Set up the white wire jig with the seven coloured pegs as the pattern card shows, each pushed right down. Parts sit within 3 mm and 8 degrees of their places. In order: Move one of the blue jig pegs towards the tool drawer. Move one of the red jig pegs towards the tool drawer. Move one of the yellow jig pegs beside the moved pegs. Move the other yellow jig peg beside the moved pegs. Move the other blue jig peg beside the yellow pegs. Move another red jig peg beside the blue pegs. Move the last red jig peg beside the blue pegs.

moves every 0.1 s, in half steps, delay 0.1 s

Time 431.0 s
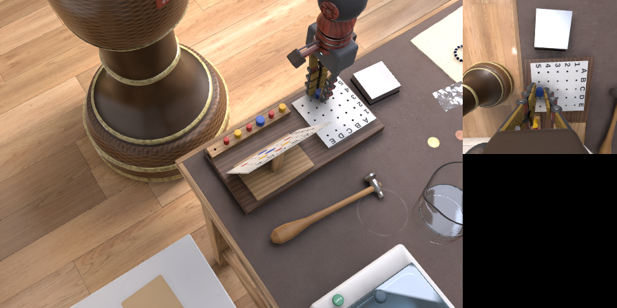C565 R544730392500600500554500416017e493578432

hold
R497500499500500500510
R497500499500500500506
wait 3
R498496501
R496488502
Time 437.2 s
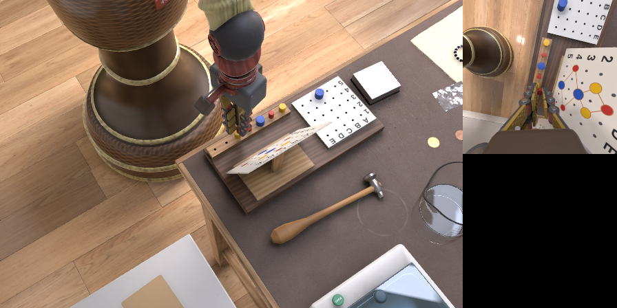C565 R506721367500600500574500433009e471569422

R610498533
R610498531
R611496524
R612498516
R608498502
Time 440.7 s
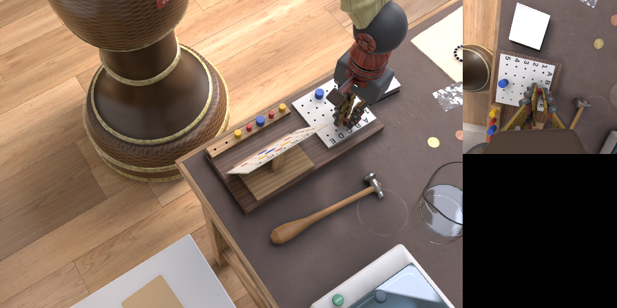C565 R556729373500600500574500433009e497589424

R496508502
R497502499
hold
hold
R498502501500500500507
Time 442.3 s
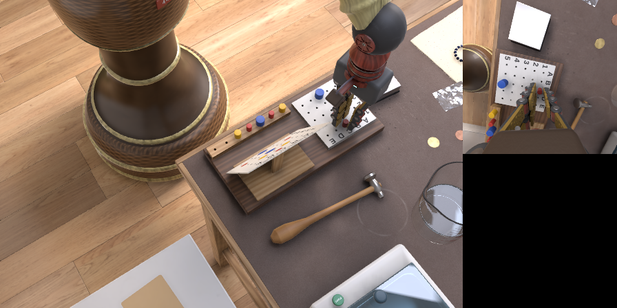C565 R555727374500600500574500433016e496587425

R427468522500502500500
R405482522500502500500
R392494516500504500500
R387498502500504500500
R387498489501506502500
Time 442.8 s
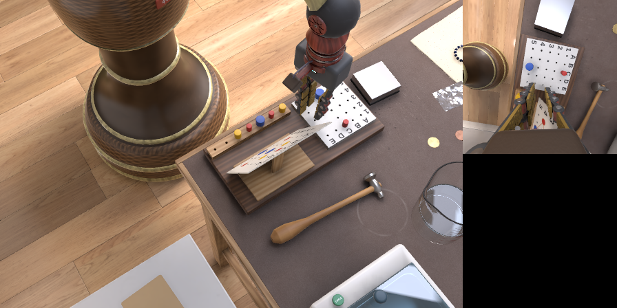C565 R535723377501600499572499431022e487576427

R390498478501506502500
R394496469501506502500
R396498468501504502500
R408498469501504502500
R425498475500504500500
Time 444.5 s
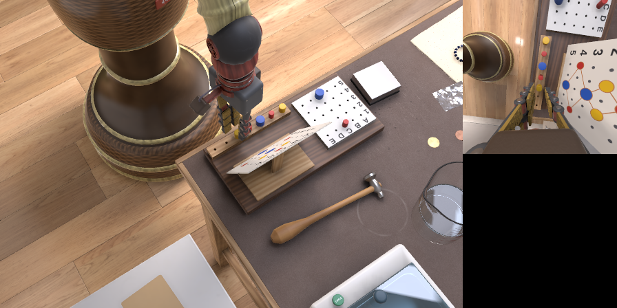C565 R499725367500600500568500427022e467571419

R500496504
hold
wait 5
R501502502
R501510502
R499516503
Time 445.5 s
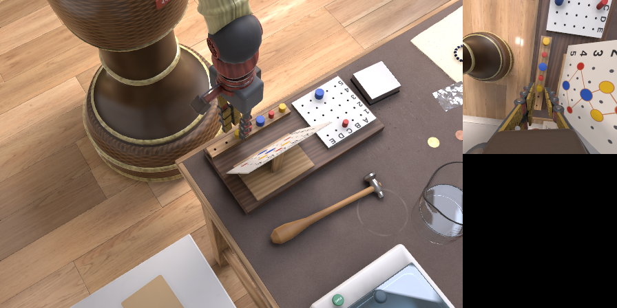C565 R500726367500600500568500427022e468571419

R499516503
R499514503
R499510503
hold
hold
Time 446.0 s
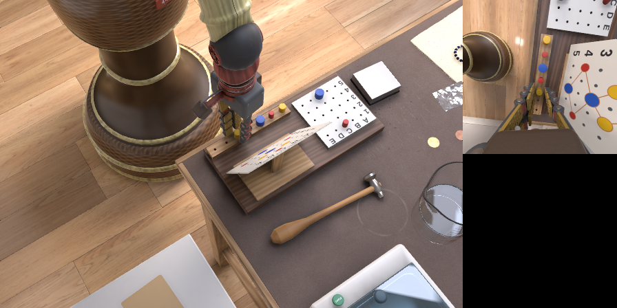C565 R500730367500600500568500427022e468574417

R498496501500500500487
R498498501
hold
R501498502
hold
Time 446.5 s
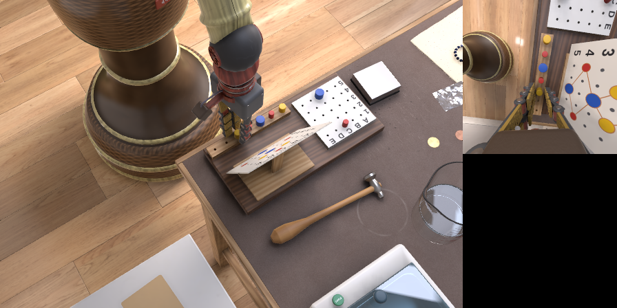C565 R500730367500600500568500427019e469574417

hold
hold
hold
R498496501500500500496
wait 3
R499488503
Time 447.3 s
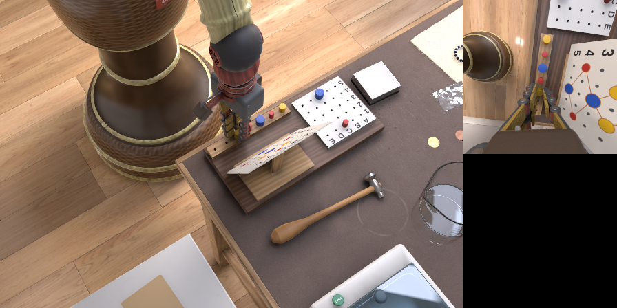C565 R500730367500600500568500427013e469574417

R501476502
R506462503
R517456507499502498500
R547460515500508500500
R578470521500514500500
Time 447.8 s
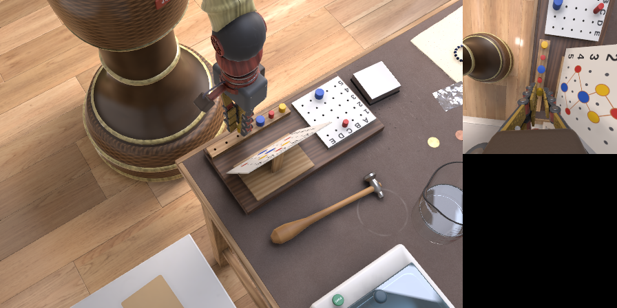C565 R504722368500600500566499425013e469569421

R599486528501518502500
R607494528500518500500
R608496527499520498500
R607496524499522498500
R603496514499518498500
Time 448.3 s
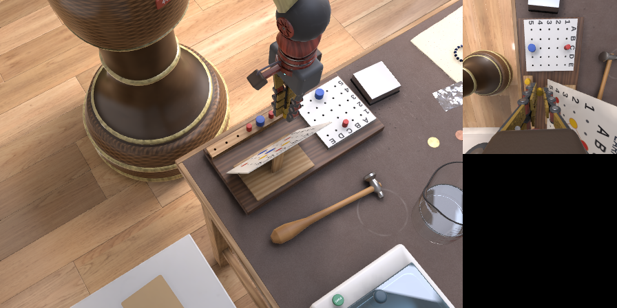C565 R527721375499600500555500416013e480572425

R598498503501512497500
R578508496501508497500
R554516491501506497500
R526520493
R508516493
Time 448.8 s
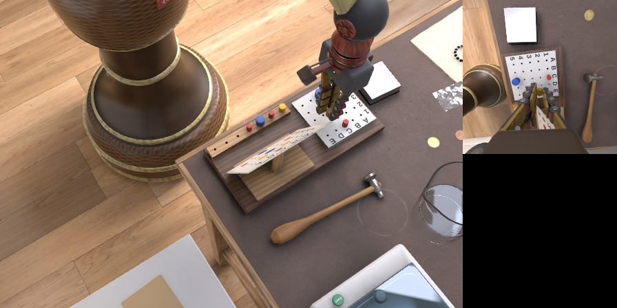C565 R548723375499600500547501412013e491580427

R497512499
R496508500
R496504502
hold
R497498499
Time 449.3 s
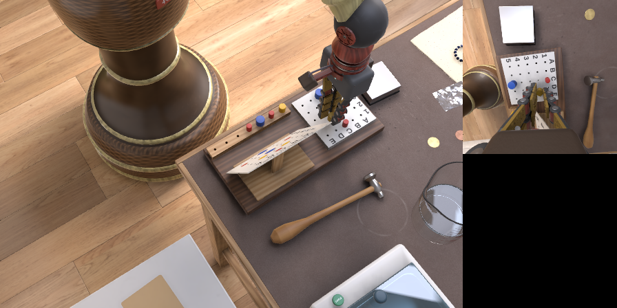C565 R548726375500600500547500412013e493583425

hold
R497496499
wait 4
R497496499
hold
hold
R496496500
hold
hold
hold
R498500501
R496502502
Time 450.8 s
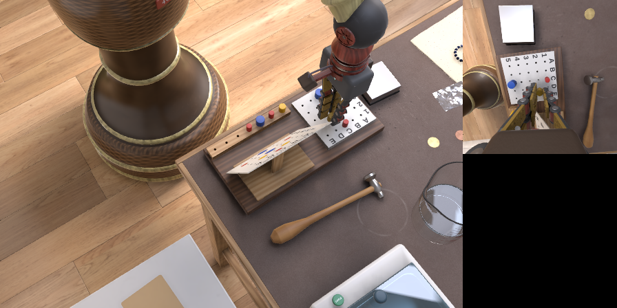C565 R548726375500600500547500412013e493583425

R496506502
R496506500
R497510499
R497512499
R497510499
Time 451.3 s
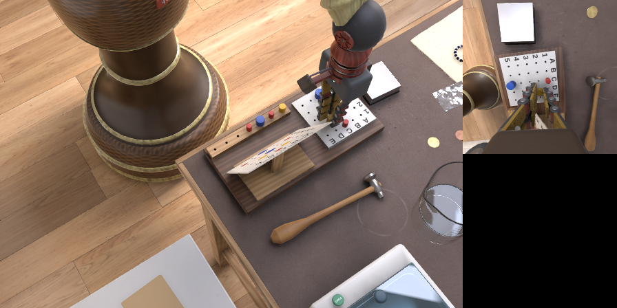C565 R548729375500600500547500412013e493585425

R497506499
hold
hold
R496500502500500500510
R496500502500500500506
hold
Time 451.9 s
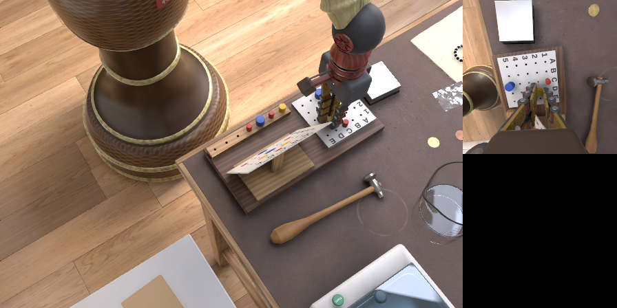C565 R548730375500600500547500412013e494586424

hold
hold
hold
R496488500
R496476500
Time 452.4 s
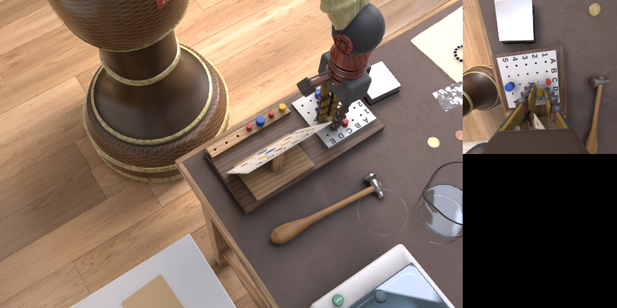C565 R548730375500600500547500412019e494586424

R480464504500500500503
R453460514
R424470523
R407484530
R409494529500500500500
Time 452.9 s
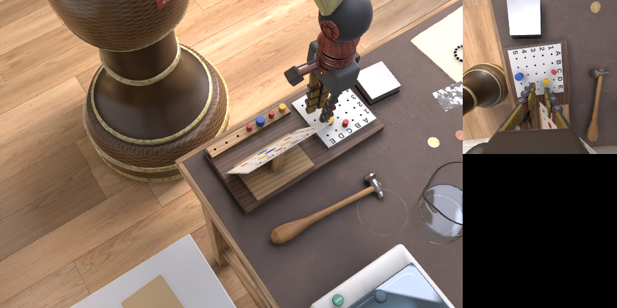C565 R540724377500600500547500412019e488577427

R422498524
R448502517
R471506509
R487506505
hold
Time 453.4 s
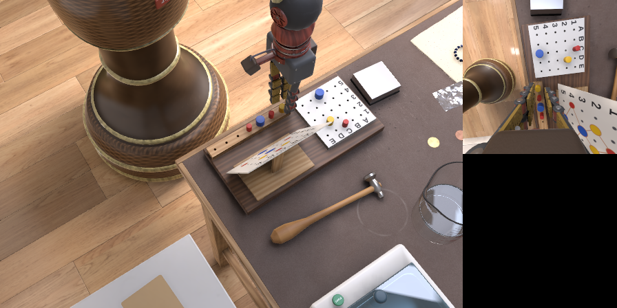C565 R523724382500600500547499411022e480571428

hold
R498496501
hold
hold
R499502503
R500508504
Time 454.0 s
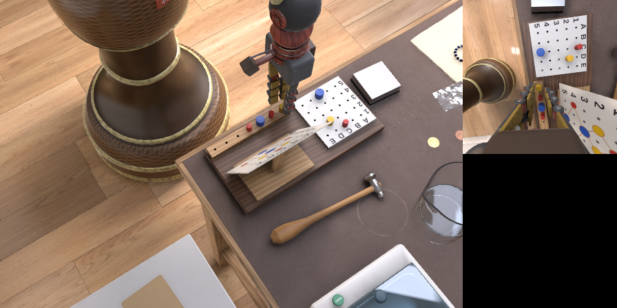C565 R523725382500600500547500411022e480572428

R498516505
R499518503
R498516501
R498508501
R496502502
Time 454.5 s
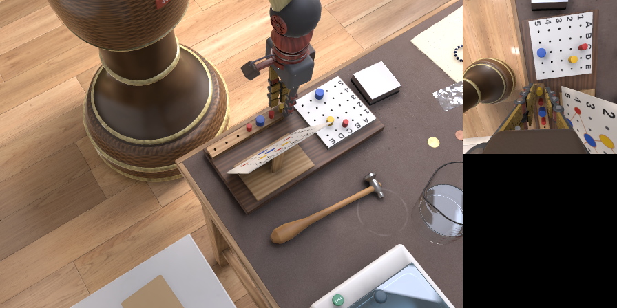C565 R524729383500600500547500411022e482574427

hold
hold
R497496499500500500487
R497498499
hold
R498498501
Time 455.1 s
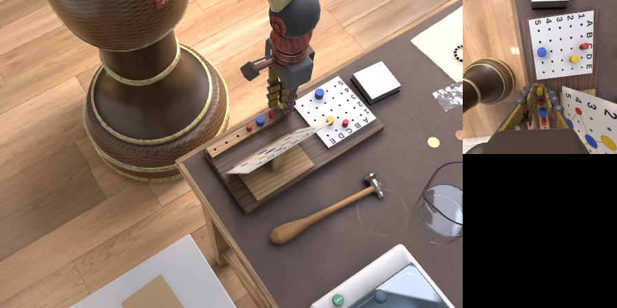C565 R523730383500600500547500411021e482575427

hold
hold
hold
hold
R498486501
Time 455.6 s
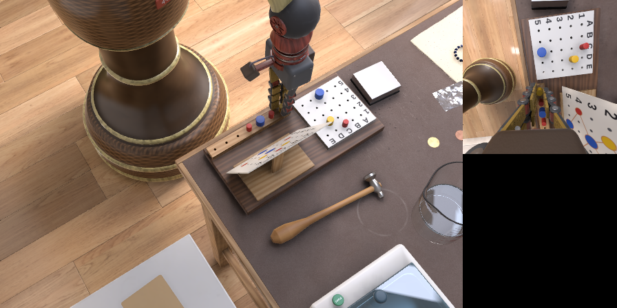C565 R523730383500600500547500411013e482575427

R500474500
R512458498
R530452497
R567460493
R596476493
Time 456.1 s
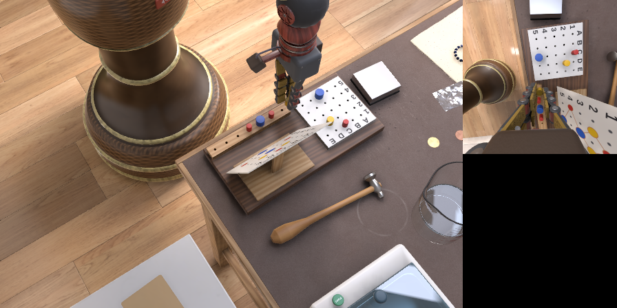C565 R527722382500600500547500411013e481571429

R613492490
R609498491
R587504493
R565508494
R537514496
